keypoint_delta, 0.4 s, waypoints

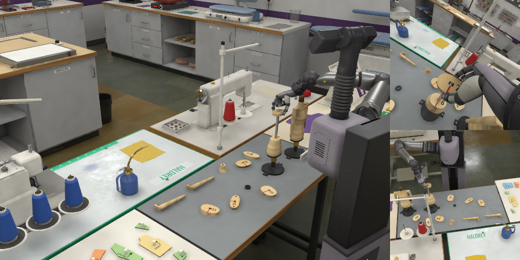R 381 729 1720, -26 92 -30, -72 2 69, 26, tips 12 13 104, 13 65 105, 5 38 53, -8 36 47. Base. Camera 1795, 0 43 90, 100 0 0

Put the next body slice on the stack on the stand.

R499577501491501509512500487t501522495i502477495m500500500r500500500 B500500500
